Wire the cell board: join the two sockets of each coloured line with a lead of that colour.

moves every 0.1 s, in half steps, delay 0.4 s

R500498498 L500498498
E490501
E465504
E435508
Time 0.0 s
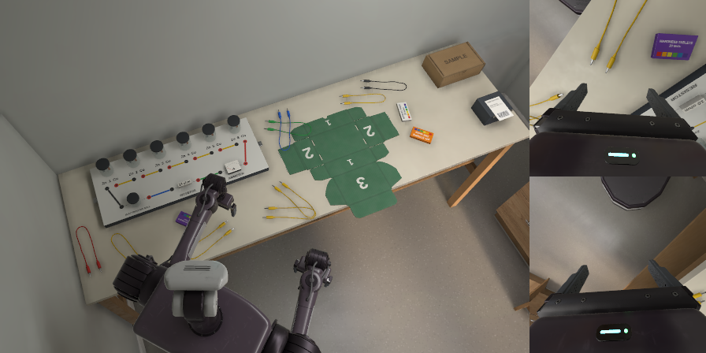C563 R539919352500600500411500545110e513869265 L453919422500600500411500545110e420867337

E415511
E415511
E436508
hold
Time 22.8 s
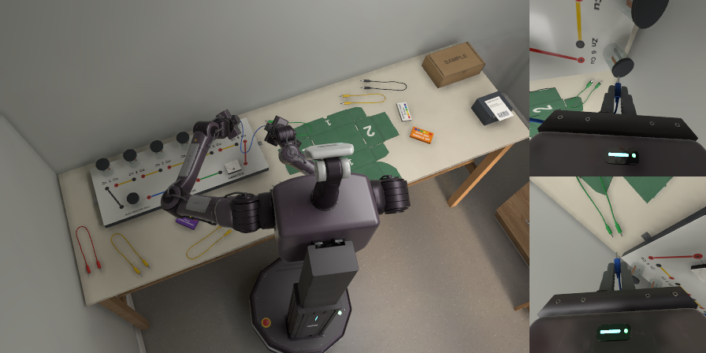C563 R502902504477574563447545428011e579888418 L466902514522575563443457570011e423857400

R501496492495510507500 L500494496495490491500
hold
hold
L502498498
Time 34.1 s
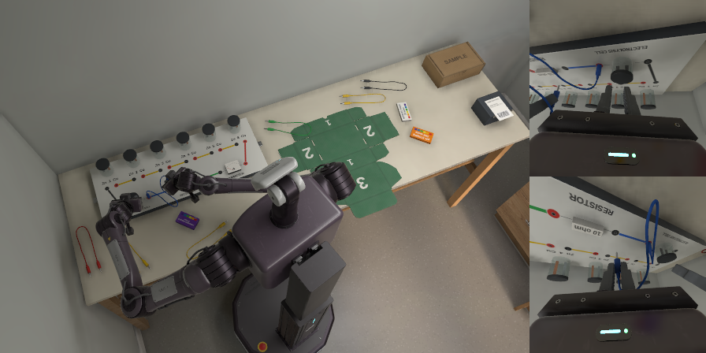C563 R400915450450577540437500422011e518881427 L361911432493577564401499489020e399857320

L526466576482552569500
L525466575479554569500
R503498500 L523466574477552570500
L524466572474552570500
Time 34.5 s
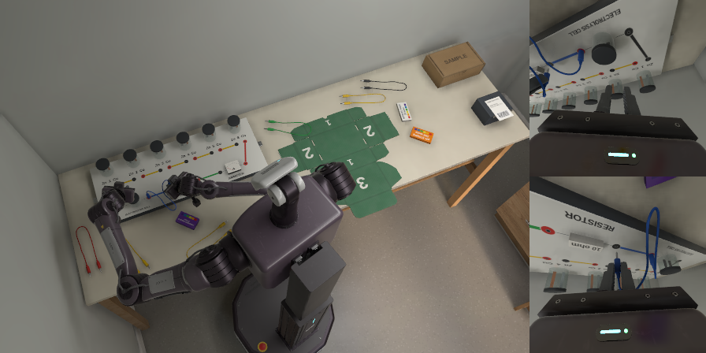C563 R400921450450576540437500422011e519882426 L360903444484577562405470513020e397855330

L526466573469552566500
L525466575466552564500
L525466575463552565500
L526466573460550565500
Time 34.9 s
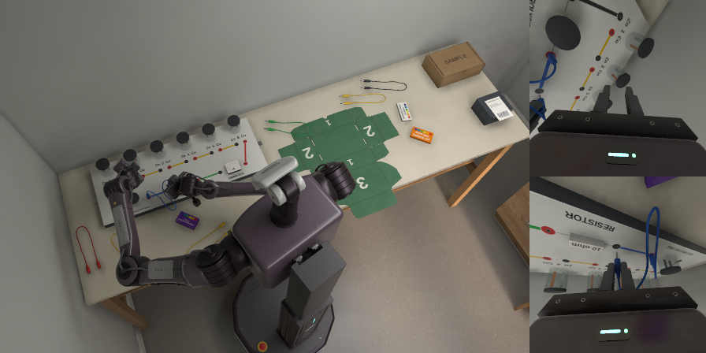C563 R400921450450576540437500422011e518882426 L364896461468575558446435554027e395851345

L525466570457548563500
L523468566454548560500
L518476550452546556500
L512484528455540551500
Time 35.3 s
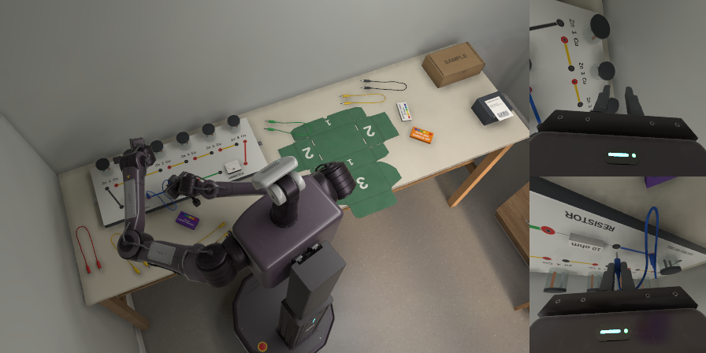C563 R400921450450577541437500422011e518882426 L369889478453571553506444582027e397843364

L507490510469528536500
L503496500481514519500
L502498497492506507500
hold
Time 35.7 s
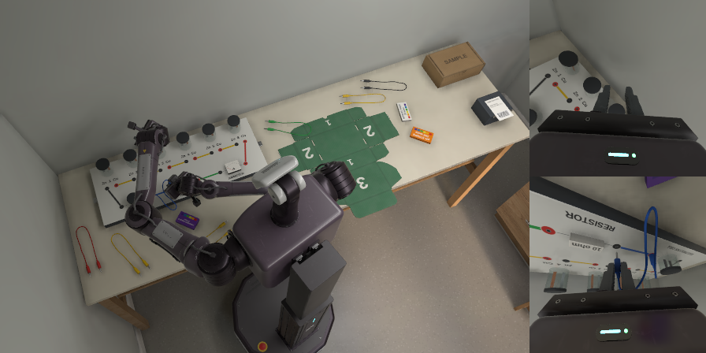C563 R400921450450576540437500422011e518882426 L372884489442567547548482586027e403834378

hold
hold
hold
hold
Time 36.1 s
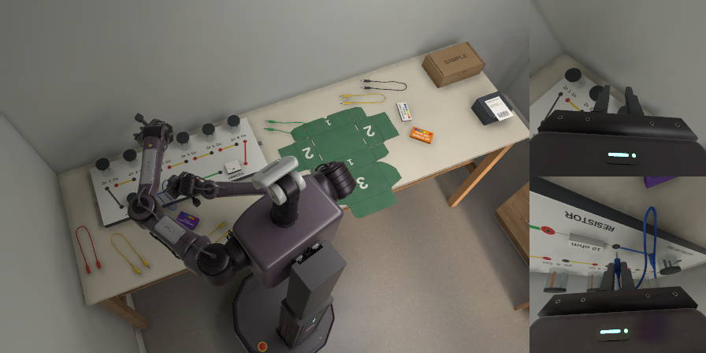C563 R400921450450576541437500422011e518882426 L372884490438564545559500581027e405831381

hold
L505498496
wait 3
R503500500
R503504500
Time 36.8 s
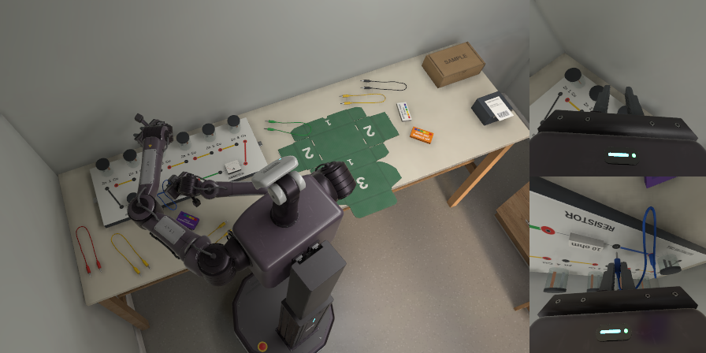C563 R400921450450576540437500422011e518882426 L373884490438564545559500581027e405831381

R503508500
R503514500
R503516500
R504514501
R504510501
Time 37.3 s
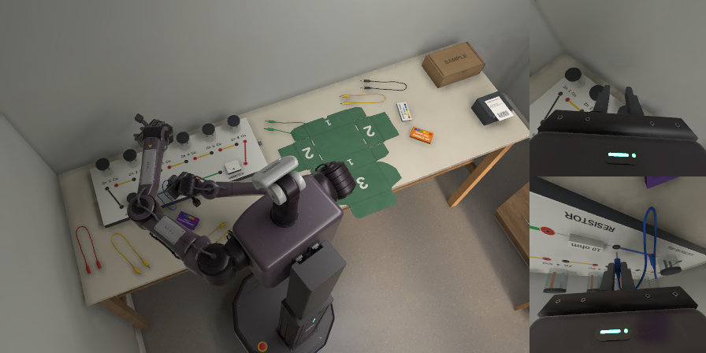C563 R400922450450576541437500422011e518882426 L373884490438564545558500581027e405831381

R503506500
hold
hold
hold
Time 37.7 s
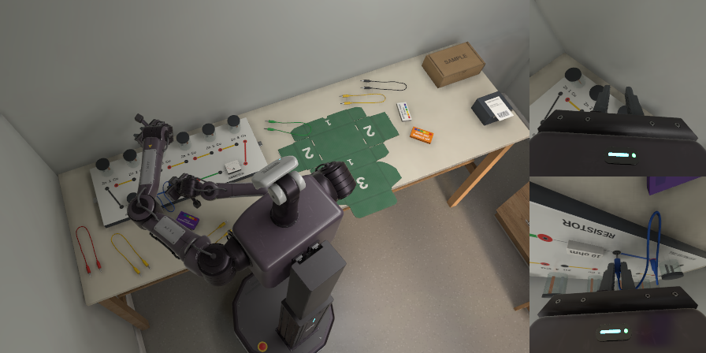C563 R400925450450576540437500422011e518882426 L373884490438564545558500581027e405831381

R504508501
R503514500
R503526500
R503532500
R504534498
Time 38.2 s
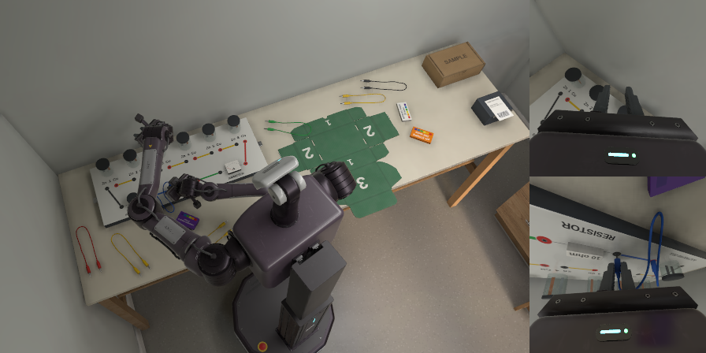C563 R400926450450576541437500422011e518882425 L373884490438564545558500581027e405831381

R504536498
hold
hold
R506520499
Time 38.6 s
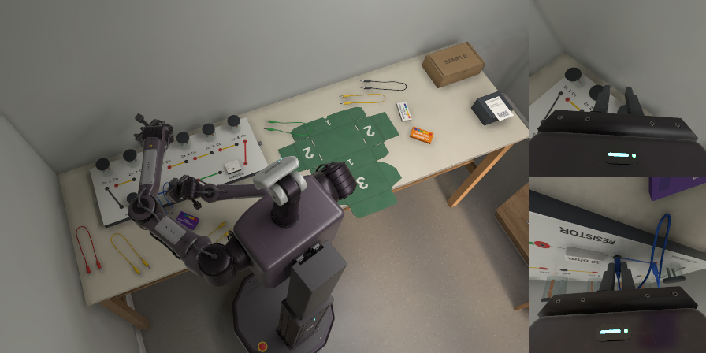C563 R400928450449575542437500423011e518882425 L373883490438564545559500581027e405831381

R506512499
R504502498
R504496498
R504494498 L504496498
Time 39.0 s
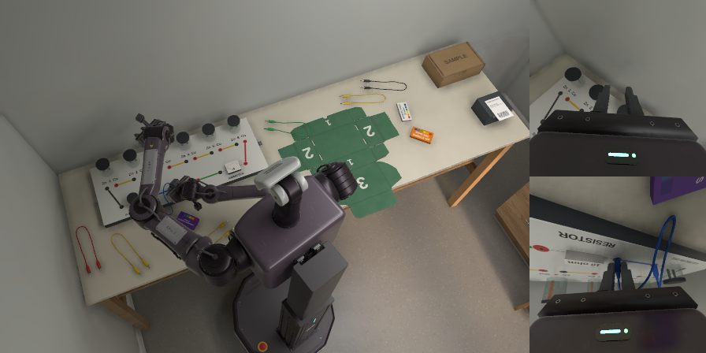C563 R400929450448574542437499423011e518882425 L373884490438564545559500581027e405831382

hold
hold
R504496498
R504498498500500500510
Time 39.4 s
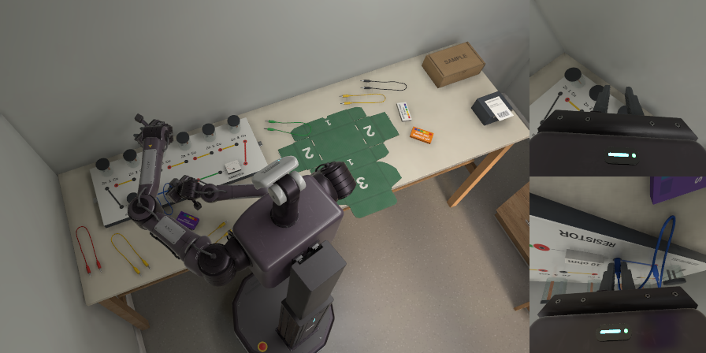C563 R400929450450576541437500422011e518882425 L372884490438564545558500581027e405831381

R504498498500500500509
hold
hold
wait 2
R503496500
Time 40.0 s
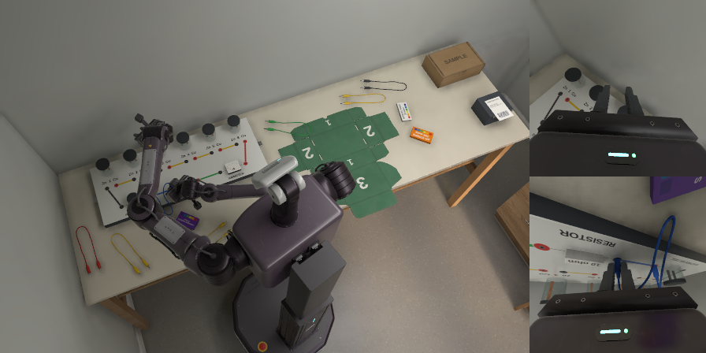C563 R400929450450576541437500422011e518882425 L373884490438564545558500581027e405831381

R507488498
R512472494
R523444485
R531420481
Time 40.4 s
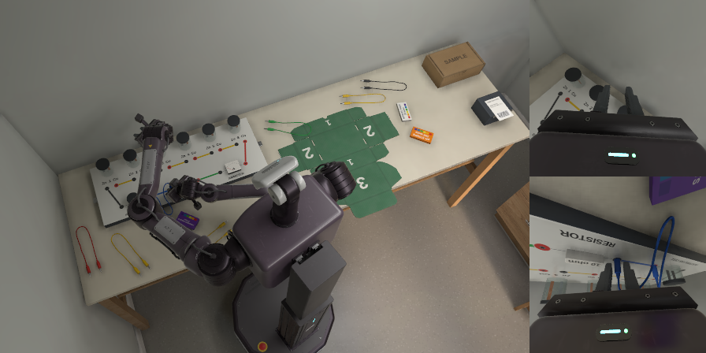C563 R400929450450577541437500422020e518882425 L373884490438564545558500581027e405831381

R538426495
R546446519501496498500
R558472552508482493500
R574488581518466489507
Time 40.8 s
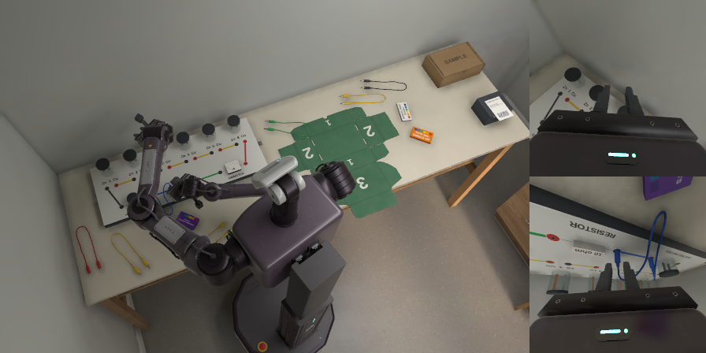C563 R403920448450577540437500422020e521883426 L373884490438564545558500581027e405831381

R587496598529446481500e576520504 L506498499
R593496603538430475500e568516498 L511500498
R596496602543424475500 L535512493
R590496598545422476500 L560524489500500500504e510510510
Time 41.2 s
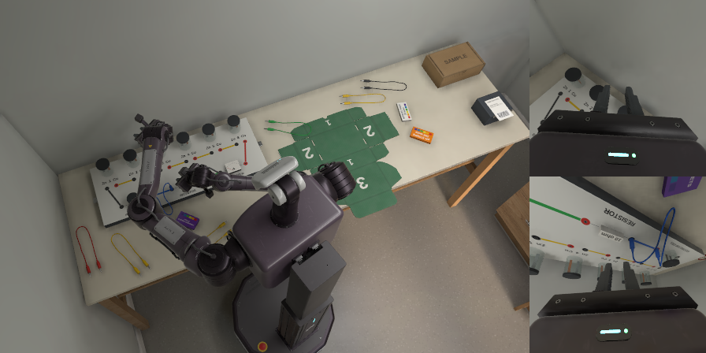C563 R417910458448576538449508414020e534887430 L373884490438564545558500581027e405831381

R577496591547422480500 L585534485e513518512
R566496580547422480500 L603540484
R556494573549422481500 L612546482
R547496569549424484500 L612546482
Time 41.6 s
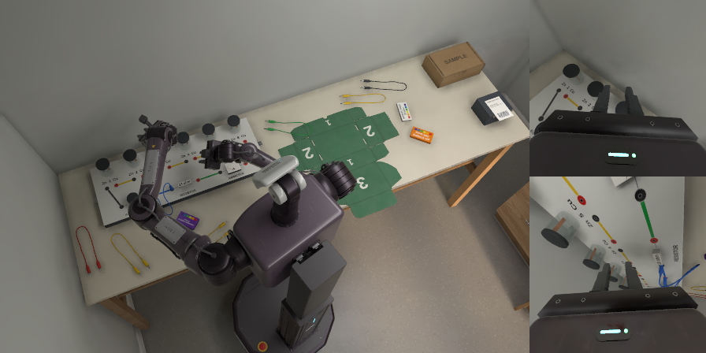C563 R437909481442575532506542410027e547890431 L380887489438564545559500581027e405832382

R540496561551426485500 L609546483
R532494555553426489500e526454553 L606544483
R520494547554424490500e511458545 L592538483
R507494537556424491500 L569528486
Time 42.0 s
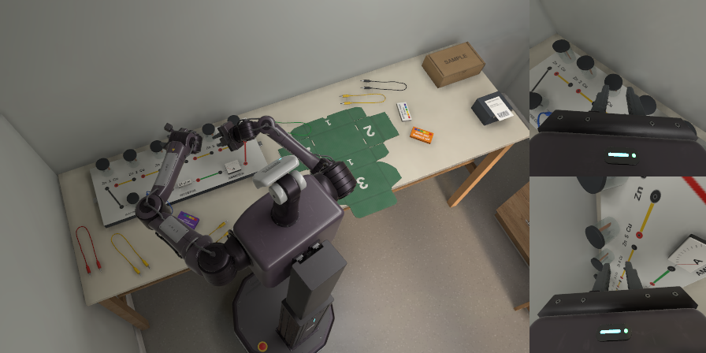C563 R450908498436574523558565451027e558881446 L404897486438564545559500581031e410840385

R495494531556426494500 L537516490
R490494527558428495500 L512506494
R492494529560428499500
R498494530562428500500
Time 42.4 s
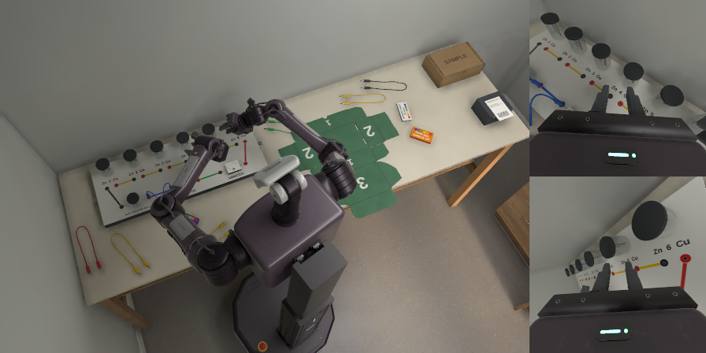C563 R454908509431571514572566519027e562871456 L424906483438564545559500581031e419849389

R508496530560430502500
R510496524559432504500
R508496513554440504500
R503496502546452504500
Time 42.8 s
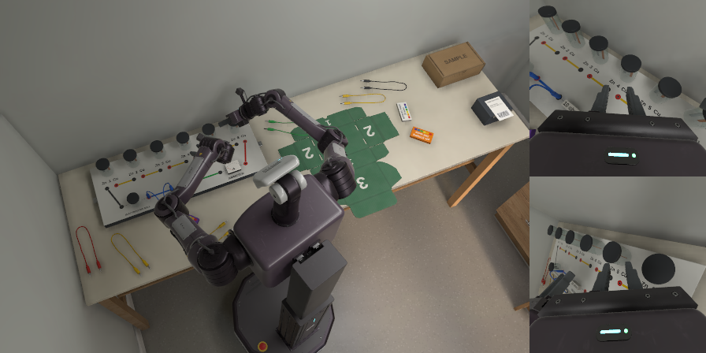C563 R453907517427568506545542579027e561862464 L425907483438564545558500581031e420850389

R500496497528472503500
R499496494510488503500
R499498494
hold
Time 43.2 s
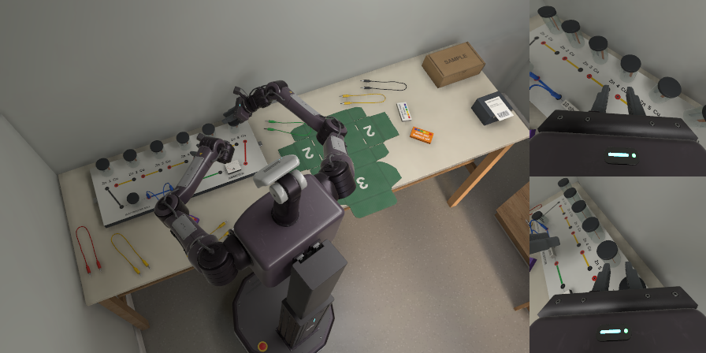C563 R455907521424565499502505600027e560856468 L425907483438564545559500581031e420850389

hold
hold
hold
R499498494
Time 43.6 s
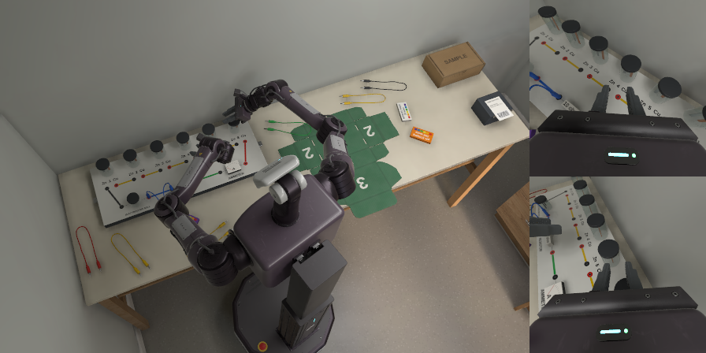C563 R454906521423564497497500600027e559855468 L425907483438564545559500581031e420850389

R498498493 L498498493
R497498490
L496498495
hold
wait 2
